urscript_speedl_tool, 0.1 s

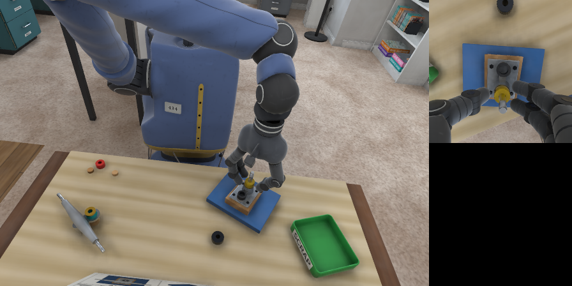R 138 532 427, -1 100 1, -84 -1 55, 32, tips 0 -28 176, 15 27 178, -15 26 178. Camera 625, 6 69 72, 100 -8 0

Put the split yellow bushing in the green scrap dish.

speedl(in_tool([0.000, 0.000, 0.000, 0.00, 0.00, 0.00]), a=5)
rq_move(201)
set_thumb([0.000, -0.036, 0.007])
set_index([0.000, 0.018, 0.017])
set_middle([0.000, 0.022, 0.017])
